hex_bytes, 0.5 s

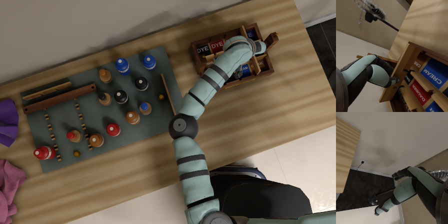R 763 926 93, 0 100 0, 31 0 95, 81, tips 13 -10 103, 18 89 104, 3 90 105. L 304 1091 361, -4 96 27, -97 3 -24, 1, tips 13 -30 104, 18 -44 106, 4 -44 105. Base. Camera 1978, 0 99 12, 100 0 0

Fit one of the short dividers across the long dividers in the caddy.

80080080080080080000080080080080080080080080080081B8098758017F4800FFF800800800800800800800800800800800800
